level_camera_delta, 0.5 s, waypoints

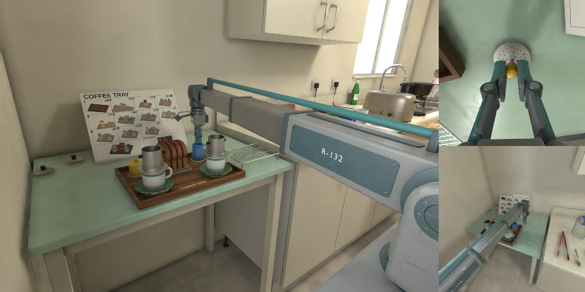R -94 358 1097, 0 100 0, -35 0 94, 13. Base. Camera 398, 0 33 95, 100 -1 0

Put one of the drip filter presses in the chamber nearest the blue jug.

R517399448500500500494 B500500500
